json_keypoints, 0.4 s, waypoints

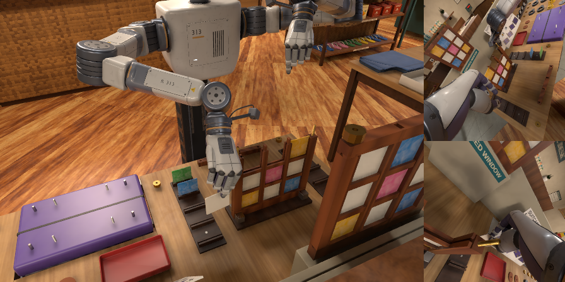R 681 -193 193, 6 -25 -97, 100 -4 7, 0, tips 15 40 124, 17 52 126, 6 44 68, -10 40 61, -20 39 54. L 429 146 348, 0 0 -100, -77 64 0, 3, tips 15 -34 124, 16 -60 125, 7 -44 74, -10 -40 66, -21 -39 59. Base. Camera 1135 -393 719, -74 29 -60, 38 92 -3
{"right": {"points": [674.0, -162.9, 309.3, 671.1, -193.1, 192.8, 691.0, -193.8, 194.2], "thumb": [14.8, 40.4, 123.8], "index": [16.9, 52.3, 125.5], "middle": [6.3, 43.7, 68.0], "ring": [-9.5, 40.2, 60.5], "little": [-20.5, 39.2, 54.4]}, "left": {"points": [428.7, 146.2, 468.4, 420.3, 153.5, 348.4, 437.9, 138.8, 348.5], "thumb": [15.2, -33.9, 124.5], "index": [15.9, -60.0, 125.0], "middle": [6.6, -43.7, 74.4], "ring": [-9.7, -40.1, 65.9], "little": [-21.1, -38.9, 59.3]}, "base": [0.0, 0.0, 0.000]}

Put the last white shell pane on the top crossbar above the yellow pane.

{"right": {"points": [659.2, -104.6, 398.6, 662.3, -135.0, 282.1, 682.5, -136.6, 284.8], "thumb": [15.9, 49.8, 120.6], "index": [18.5, 41.0, 121.3], "middle": [6.4, 43.7, 63.8], "ring": [-9.6, 40.8, 57.9], "little": [-20.6, 40.3, 52.2]}, "left": {"points": [429.2, 145.8, 468.9, 420.6, 153.4, 348.9, 439.0, 138.5, 348.9], "thumb": [15.6, -33.4, 124.5], "index": [15.0, -60.6, 125.0], "middle": [6.6, -43.7, 74.5], "ring": [-9.7, -40.2, 66.1], "little": [-20.8, -39.0, 58.5]}, "base": [-0.1, 0.0, 0.000]}
